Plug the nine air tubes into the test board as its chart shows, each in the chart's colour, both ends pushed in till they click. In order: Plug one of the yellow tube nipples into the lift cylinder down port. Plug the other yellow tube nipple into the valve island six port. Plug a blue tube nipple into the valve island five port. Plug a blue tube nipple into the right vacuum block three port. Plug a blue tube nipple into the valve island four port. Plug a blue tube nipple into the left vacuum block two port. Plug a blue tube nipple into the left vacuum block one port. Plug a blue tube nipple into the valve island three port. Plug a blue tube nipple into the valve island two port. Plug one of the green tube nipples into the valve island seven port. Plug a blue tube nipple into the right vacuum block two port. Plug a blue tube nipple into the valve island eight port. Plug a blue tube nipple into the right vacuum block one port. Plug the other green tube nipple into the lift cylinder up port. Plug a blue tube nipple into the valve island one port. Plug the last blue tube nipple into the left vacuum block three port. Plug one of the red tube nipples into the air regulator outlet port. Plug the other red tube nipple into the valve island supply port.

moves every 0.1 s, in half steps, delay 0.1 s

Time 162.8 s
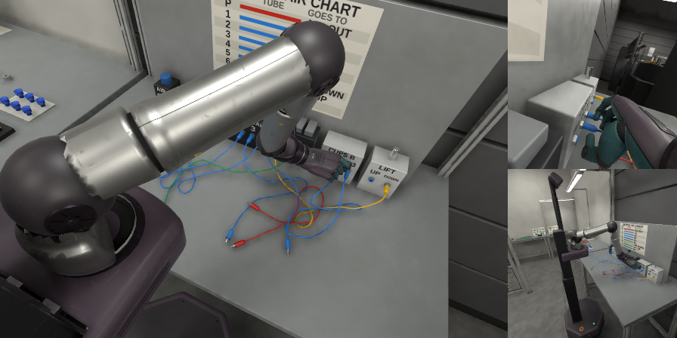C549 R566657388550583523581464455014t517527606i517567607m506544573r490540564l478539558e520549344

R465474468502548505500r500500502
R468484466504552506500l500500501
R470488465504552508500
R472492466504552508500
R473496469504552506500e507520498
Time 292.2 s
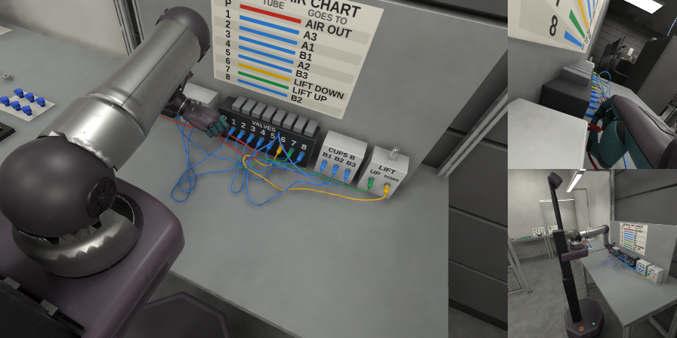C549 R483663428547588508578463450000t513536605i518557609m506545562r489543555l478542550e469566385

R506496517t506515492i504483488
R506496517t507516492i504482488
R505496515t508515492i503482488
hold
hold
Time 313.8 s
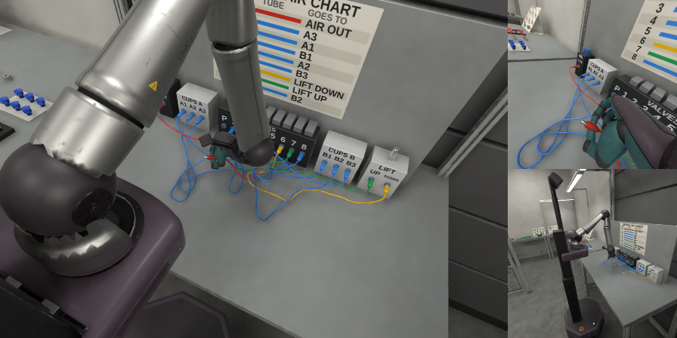C549 R479655391460591507493489599002t519534606i520556608m507545562r490543555l478542551e487527365

R498498523507550498500
R498498523507550498500
R496498522507550498500
R497498520507550498500
R497498518506550496500t500505497i501490494
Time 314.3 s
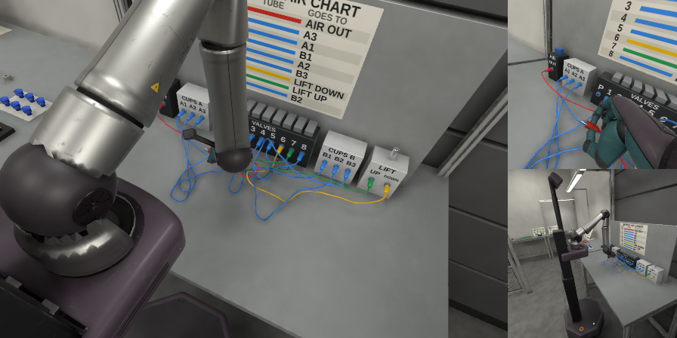C549 R479655397467591526530484594002t519534606i520556608m507545562r490543555l478542551e486527366

R497498520506550496500t500504498i501491495
R497500520506552496500t500506497i501489494
R497500520506552496500t500508496i502488493
R497500518506552496500t500509495i503487492
R499500519504550495500t500511494i503485490
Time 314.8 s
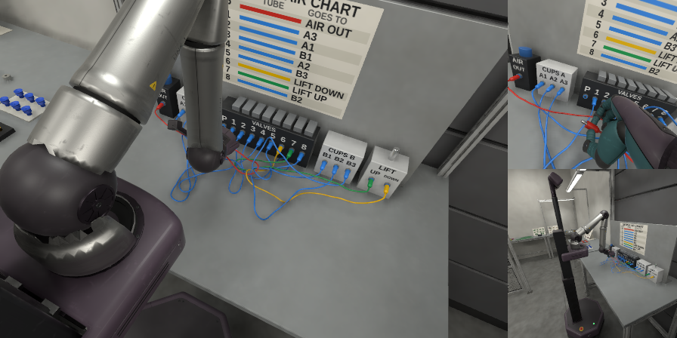C549 R479655401478590538557480580002t519534606i519556608m507545562r490543555l478542551e479529370

R497500518504550495500t501513493i504484489
R497500518505550493500t501514492
R497500520505552493500
R497500520505552493500
R497500520502552494500e439510520
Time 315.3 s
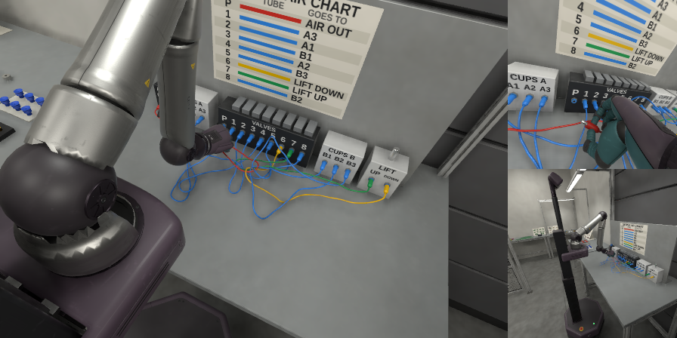C549 R479655406498589545581475553001t519534606i519556608m507545562r490543555l478542551e469531375

R497502520502552494500
R497502520502552494500
R497502520503552493500
R497502520503550493500
R496502522501550492500
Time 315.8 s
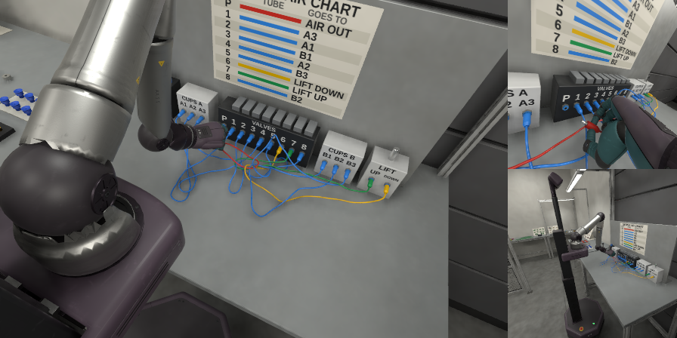C549 R479655410515588545592471525001t518534606i519556608m507545562r490543555l478542551e459533379

R498504523500550494500
R498506523500552494500
R498508523500552494500
R499510521498552493500
R499512521498552493500t501512494
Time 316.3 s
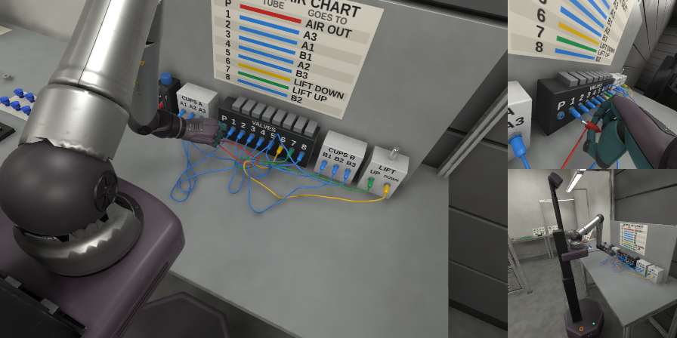C549 R480657415535587536594466490001t518534606i519556608m507545562r490543555l478542551e455539382

R499518521498550495500t501510495i503486491
R500526522498546495500t501507497i503488493
R505528526500538496500i503489493
R509528533499526497500t501504498i502491495
R511522532
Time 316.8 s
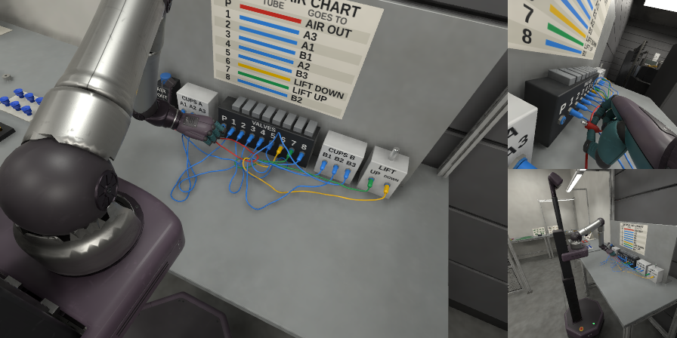C549 R480661419547585523586463465002t518534606i518556608m507545562r490543555l478542551e455550385

R511514523
R507506511t500507496i502490495
hold
hold
hold
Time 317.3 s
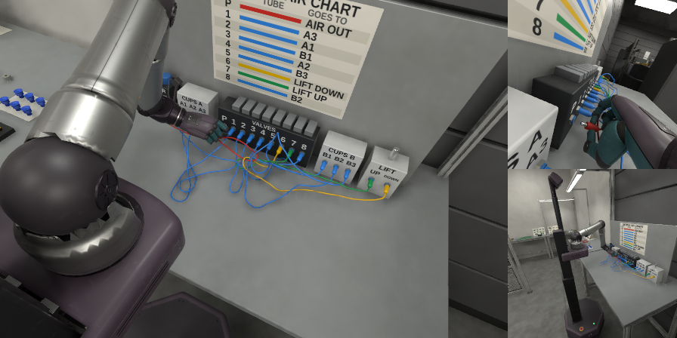C549 R482663423548585521584462462001t517534606i521556609m507545562r490543555l478542551e455553386

hold
hold
hold
hold
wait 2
R498500495496512500500
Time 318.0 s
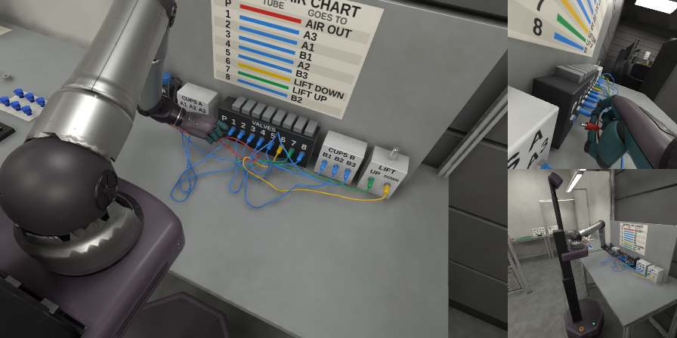C549 R482663423547585521584462462001t517534606i521556609m507545562r490543555l478542551e455553386

R498500493492524504500
R496500492490534505500t503506497
R497500490487538506500
R497500490487540506500
R497500490487538506500
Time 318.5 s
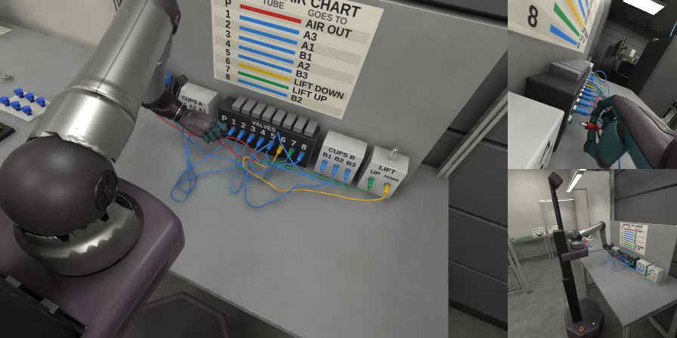C549 R481664421548588506577462448002t518534606i521556609m507545562r490543555l478542551e457557387

R498500493492528505500
R498500495495516502500
hold
hold
R501498498
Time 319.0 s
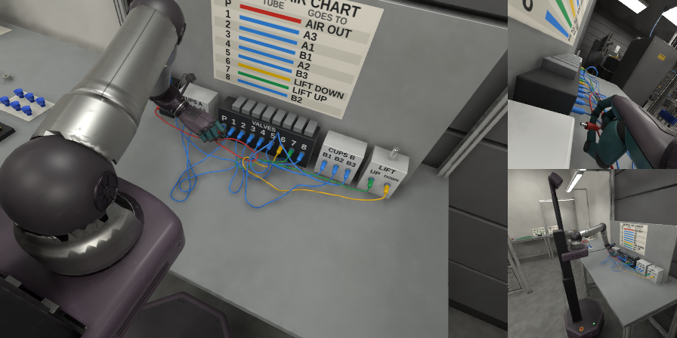C549 R481664420546588497570461441002t518534606i521556609m507545562r490543555l478542551e458561387

hold
Ri499489493
hold
hold
hold
hold
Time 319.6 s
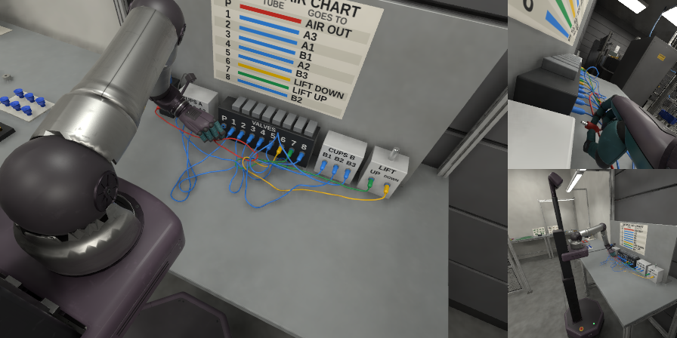C549 R481664420546588497570461441002t518534606i518556609m507545562r490543555l478542551e458561387

R503498503502498507500
R505498508504496517500
R508496514504494523500t502507497
R507496515505492526500t502509496i503487492
R506498513504492523500t500509496i502488493
R505498510504494518500t500507497i502489495
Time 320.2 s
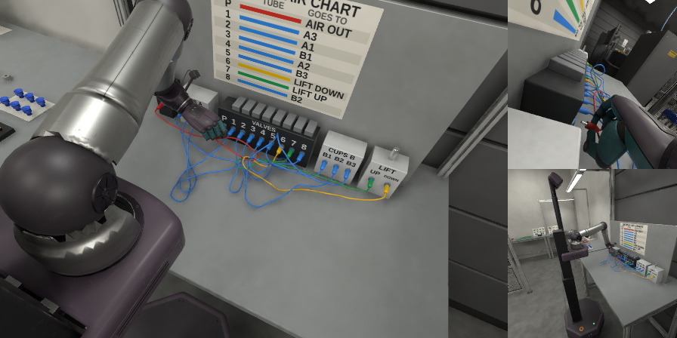C549 R481664423535594500577472443002t518534606i520556609m507545562r490543555l478542551e463556385

R504498506i501489494
Rt502507497
Rt502509495i501487492
Rt502508496i500488493
Ri500489493
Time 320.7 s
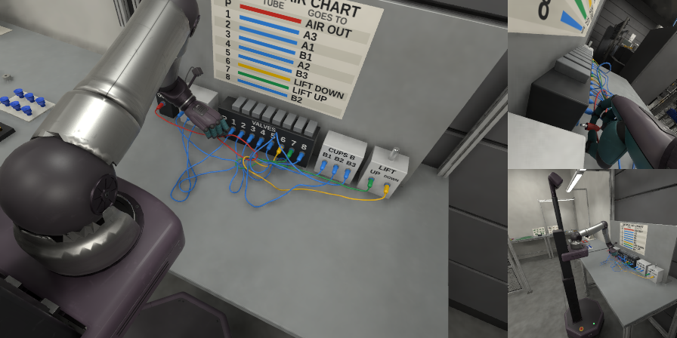C549 R481664424530595502579476444001t516534606i520556610m507545562r490543555l478542551e465555385

Rt502509495i501487492
Rt502508497i501489494
Rt503509496i503487493
Rt502508497i500489494
hold
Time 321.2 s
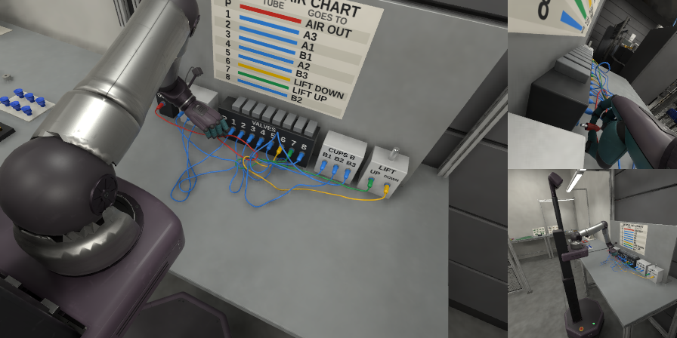C549 R482664424530595502579476444001t516534606i518556610m507545562r490543555l478542551e465555385

Rt502510495i503487492
Rt502509496i502488493
Rt502508496i502489493
R504500501
R507500503t503509496i498489493
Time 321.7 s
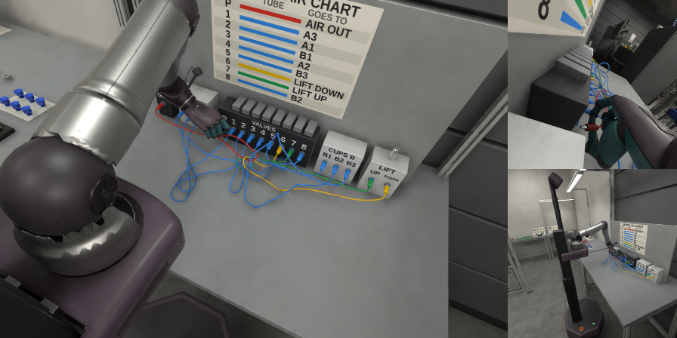C549 R482664424530595502579476444001t515534606i518556610m507545562r490543555l478542551e465555385

R509498505t503508496
R506498507
R504496508
R504496508t503509496
R503496510t503511495i503486491
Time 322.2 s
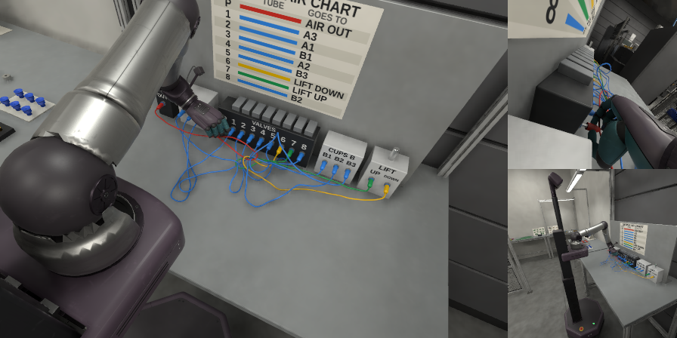C549 R483664426530595502579476444001t516534606i518556610m507545562r490543555l478542551e465556385

R501496509t502513494i503485490
Rt503514493i504483489
R500496504t503516492i504482488
Rt504517491i504480486
hold
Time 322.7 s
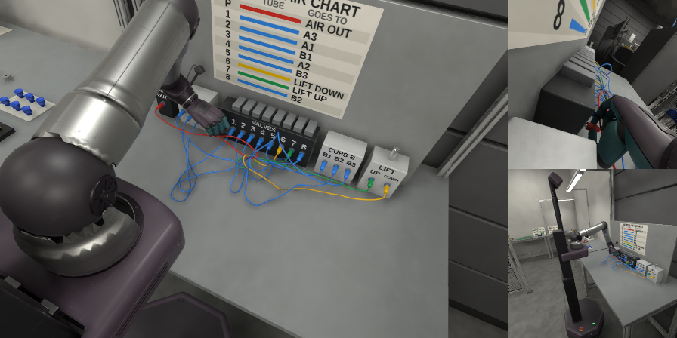C549 R483664427530595501579476444000t516535606i518556610m507545562r490543555l478542551e465556385

Rt504516491
hold
hold
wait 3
R501498503503490493500
R501498503506482485500
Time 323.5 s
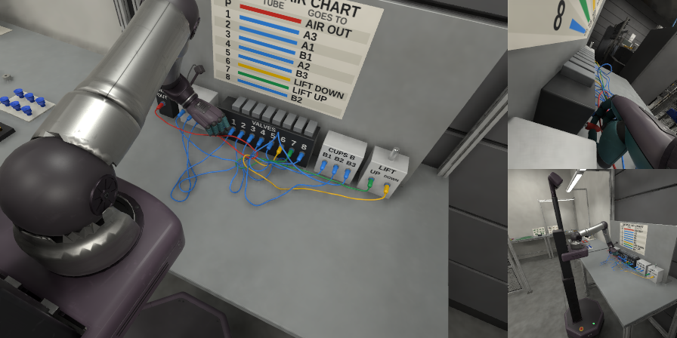C549 R483663427531595502579475444000t516535606i519556610m507545562r490543555l478542551e465556385

R500498504510474478500
R502498507511472476500
R503498510513472477500
R502498511512474479500
R501498513511476483500
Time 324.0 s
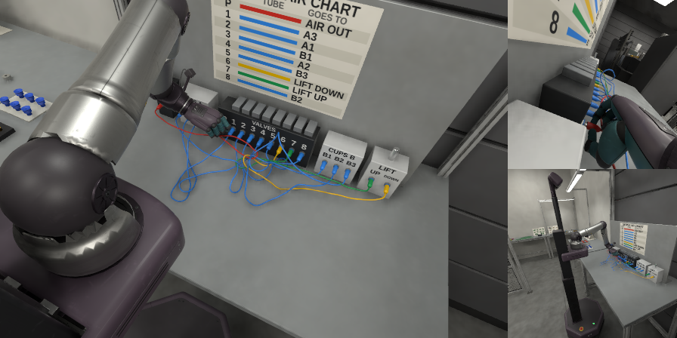C549 R483664427543589514583466456000t517536605i518556610m507545562r490543555l478542551e459555386

R503498516509480486500
R501498520
R503498520504492495500
R502496522
R502496522
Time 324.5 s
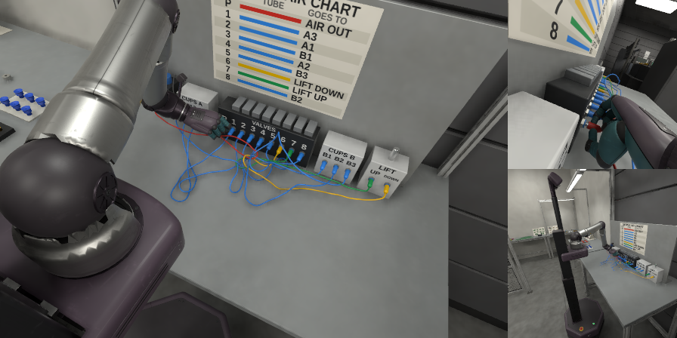C549 R484664428547586520584463462000t515536605i518557610m507545562r490543555l478542551e456556386

hold
hold
hold
hold
hold
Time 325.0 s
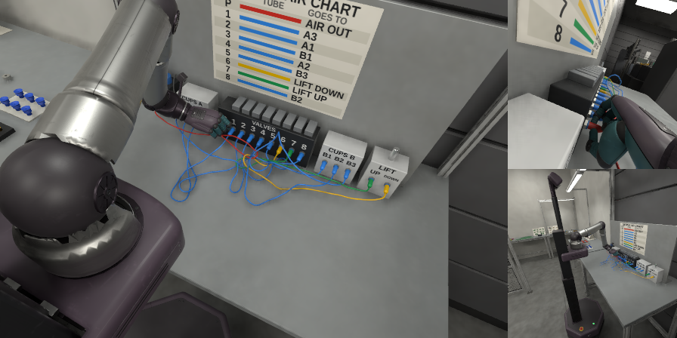C549 R484664430547586521584463462000t515537604i518557611m507545562r490543555l478542551e456556386

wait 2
R496496511
hold
R493494512
R494494515
hold
R496494516
hold
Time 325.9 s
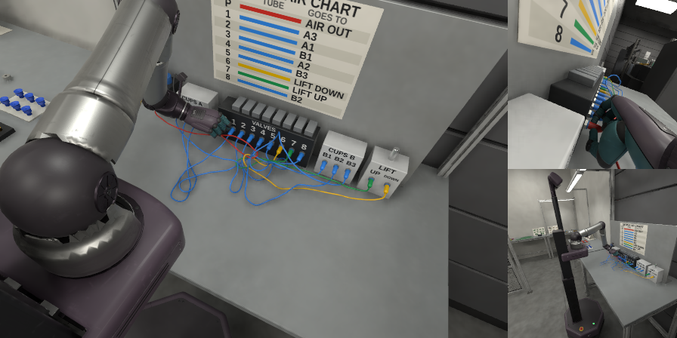C549 R484663430547586521584463462000t515537604i518557611m507545562r490543555l478542551e456556387

hold
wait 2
R498496510t502508496i502488493
R498498506t499500500i500499500
R497498501t500497501i500502500
R500498496t500495501i500503499
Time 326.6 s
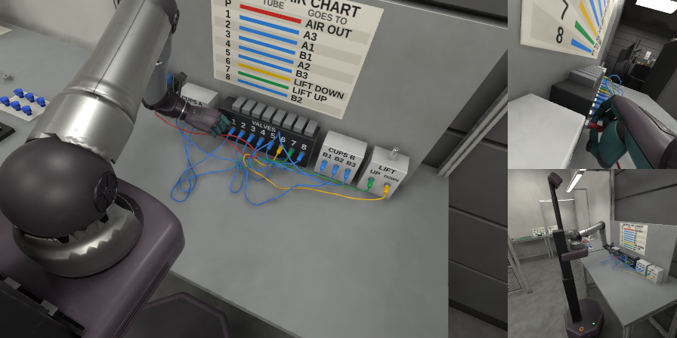C549 R484663431547585521585463462002t514536604i517561612m507545562r490543555l478542551e456556387

R499500491t500488501i499510497m500499503r500499502l500499501
R497496490t501492502i499509496m500499506r500496503l501497503
R492482488t502496501i500506497r500499505l500499504
R480464484i500500498m500500506r500499504l500499503
R466444470502500505500i500497500m500500506r500500507l501499506
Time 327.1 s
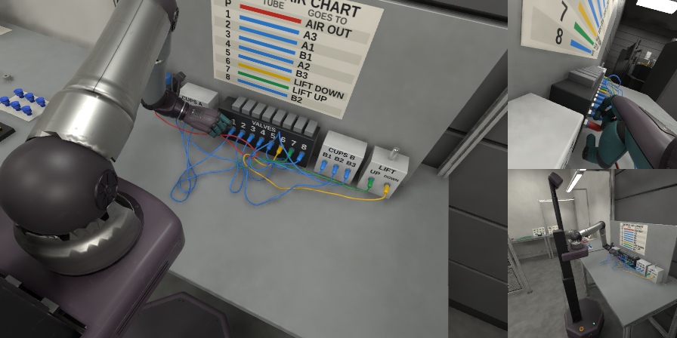C549 R482662429547586521585463462015t516527606i517570608m507544569r490541560l478540555e455554386

R455430455505500510500t501500500r500499505
R446422439509500516500m500499503r500500504
R441420424509500521500l500500501
R439424413512500526500
R439428407513500528500
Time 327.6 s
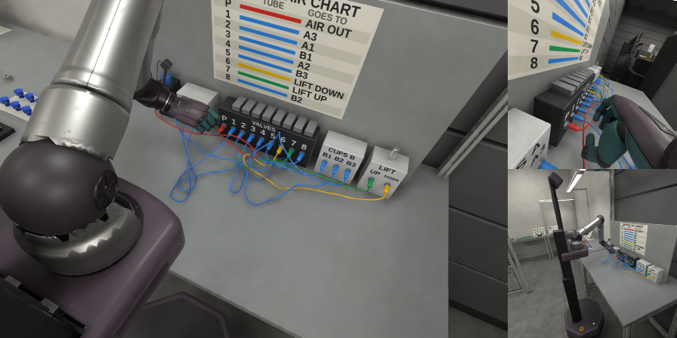C549 R472648419538589526588474461013t517527606i517567608m507543574r490540566l479539559e457535380

R439434400512502530500
R442436399512502530500
R445442402511502528500
R448448410509500522500
R457458426506500517500
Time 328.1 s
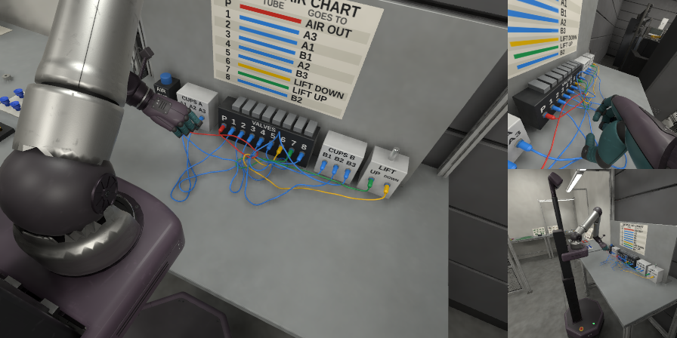C549 R460636400521592534591494459013t517527606i517567608m507543574r490540566l479539559e459516367

R468468443504500512500
R482480463
hold
hold
hold
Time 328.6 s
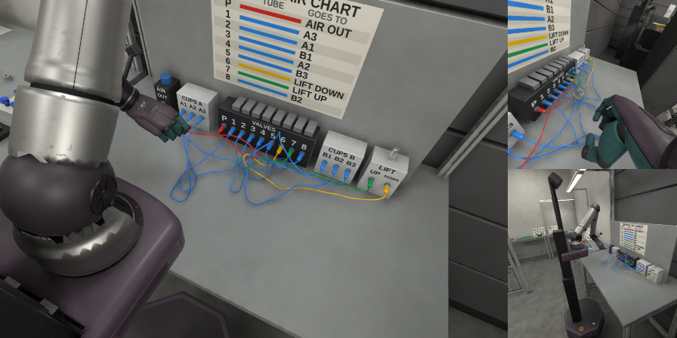C549 R455632393516592535591500459013t517527606i517567608m507543574r490540566l479539559e459510362

hold
hold
hold
hold
hold
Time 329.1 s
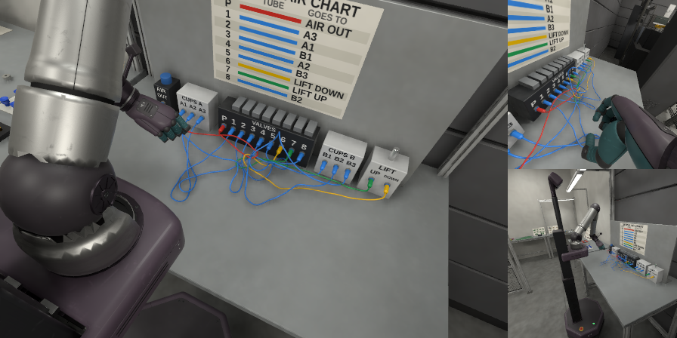C549 R455632393516592535591500459013t517527606i517567608m507543574r490540566l479539559e459510362

hold
hold
hold
hold
hold
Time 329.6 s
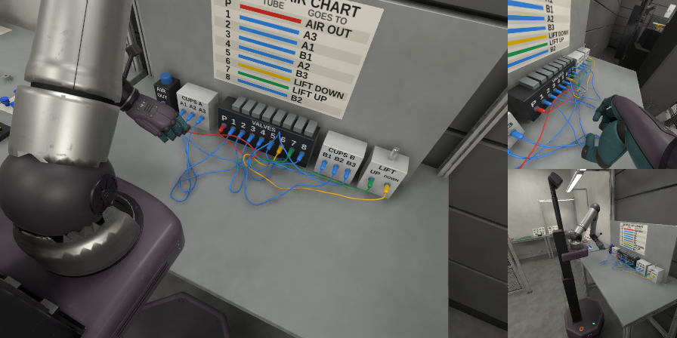C549 R455632393516592535591500459013t517527606i517567608m507543574r490540566l479539559e459510362

done
